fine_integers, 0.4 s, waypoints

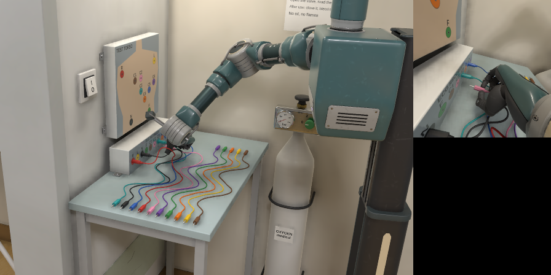R 514 -411 29, 35 -37 -86, -32 -91 26, 1, tips 18 34 106, 19 56 108, 6 45 63, -10 42 56, -22 41 51. Base. Camera 222 1074 656, 11 -93 -36, -99 -13 4
51443,-41111,2891,27259,-3835,5808,77,1771,3437,10602,1877,5558,10783,626,4470,6334,-1027,4184,5616,-2167,4108,5101,0,0,0

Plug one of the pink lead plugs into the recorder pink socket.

53443,-41550,3161,27673,-3407,4095,0,1783,3852,10348,1977,5004,10495,627,4472,6326,-1049,4206,5597,-2113,4083,5094,-4,2,1
